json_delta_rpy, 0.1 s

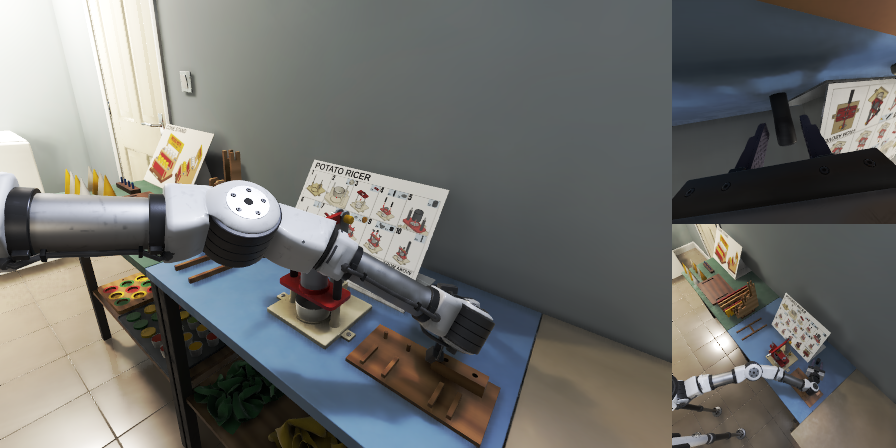R 876 -435 49, 87 26 -42, -28 96 0, 44. Base. Camera 248 -458 456, 85 37 -38, 42 -91 6

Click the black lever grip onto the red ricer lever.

{"arm": {"position": {"x": 2.7, "y": 1.0, "z": -1.8}}}
